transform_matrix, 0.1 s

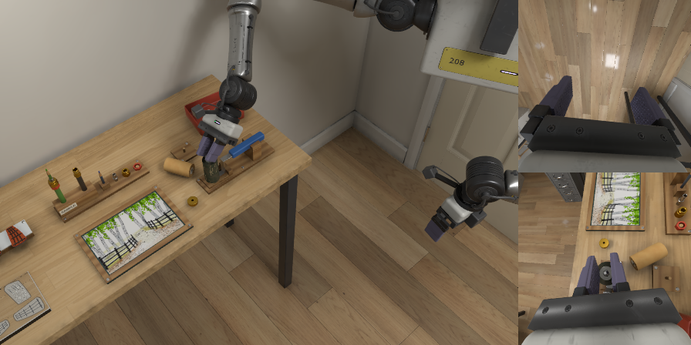R 461 -592 120, 73 -22 -65, -29 -96 0, 20. L 445 14 104, 3 -16 -99, -82 56 -11, 94. Base. Camera 1200 -133 1108, -58 -25 -78, -37 93 -2
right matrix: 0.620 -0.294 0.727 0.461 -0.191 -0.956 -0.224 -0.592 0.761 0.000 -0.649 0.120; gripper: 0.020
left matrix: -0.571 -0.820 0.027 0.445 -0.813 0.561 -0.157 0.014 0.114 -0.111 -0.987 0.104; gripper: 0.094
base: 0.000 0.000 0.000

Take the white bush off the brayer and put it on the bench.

right matrix: 0.620 -0.295 0.727 0.461 -0.191 -0.956 -0.224 -0.592 0.761 0.000 -0.649 0.137; gripper: 0.000
